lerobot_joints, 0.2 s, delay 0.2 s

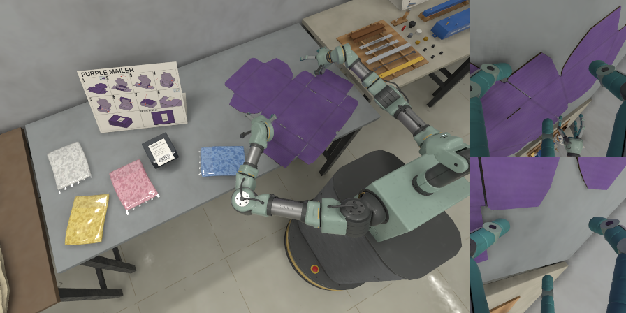R joints 73 13 -43 41 -163 73 173, 820 -216 853, 66 4 -75, 75 5 66, 110, tips 0 -61 146, 56 32 147, -56 32 147. L joints 65 51 -61 104 -135 72 58, 613 221 851, 57 -35 -74, 77 54 33, 109, tips 0 65 146, 50 -29 147, -56 -32 147. Torso joints 249. Base. Camera 26 657 1978, 39 -20 -90, -46 -89 0
{"right_j1.pos": 73.5, "right_j2.pos": 13.2, "right_j3.pos": -43.4, "right_j4.pos": 40.7, "right_j5.pos": -162.8, "right_j6.pos": 72.9, "right_j7.pos": 172.7, "right_grip.pos": 77, "right_thumb_x.pos": 0.0, "right_thumb_y.pos": -60.6, "right_thumb_z.pos": 146.5, "right_index_x.pos": 55.9, "right_index_y.pos": 32.2, "right_index_z.pos": 146.7, "right_middle_x.pos": -55.6, "right_middle_y.pos": 31.8, "right_middle_z.pos": 146.7, "left_j1.pos": 64.5, "left_j2.pos": 51.4, "left_j3.pos": -61.4, "left_j4.pos": 104.3, "left_j5.pos": -135.5, "left_j6.pos": 72.0, "left_j7.pos": 58.0, "left_grip.pos": 77, "left_thumb_x.pos": 0.0, "left_thumb_y.pos": 64.7, "left_thumb_z.pos": 146.5, "left_index_x.pos": 50.4, "left_index_y.pos": -29.3, "left_index_z.pos": 146.8, "left_middle_x.pos": -55.8, "left_middle_y.pos": -32.2, "left_middle_z.pos": 146.9, "t1.pos": 249.2, "forward.pos": 0.0, "left.pos": 0.0, "turn_left.pos": 0.0}

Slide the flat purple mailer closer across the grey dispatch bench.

{"right_j1.pos": 70.0, "right_j2.pos": 18.1, "right_j3.pos": -43.2, "right_j4.pos": 51.0, "right_j5.pos": -158.4, "right_j6.pos": 75.6, "right_j7.pos": 166.8, "right_grip.pos": 82, "right_thumb_x.pos": 0.0, "right_thumb_y.pos": -69.7, "right_thumb_z.pos": 146.5, "right_index_x.pos": 55.7, "right_index_y.pos": 32.7, "right_index_z.pos": 146.6, "right_middle_x.pos": -56.0, "right_middle_y.pos": 31.9, "right_middle_z.pos": 146.6, "left_j1.pos": 64.2, "left_j2.pos": 52.1, "left_j3.pos": -61.3, "left_j4.pos": 105.2, "left_j5.pos": -134.2, "left_j6.pos": 71.7, "left_j7.pos": 56.7, "left_grip.pos": 84, "left_thumb_x.pos": 0.0, "left_thumb_y.pos": 64.6, "left_thumb_z.pos": 146.2, "left_index_x.pos": 63.9, "left_index_y.pos": -36.4, "left_index_z.pos": 145.7, "left_middle_x.pos": -55.6, "left_middle_y.pos": -31.9, "left_middle_z.pos": 146.7, "t1.pos": 248.8, "forward.pos": 0.1, "left.pos": 0.2, "turn_left.pos": 0.0}
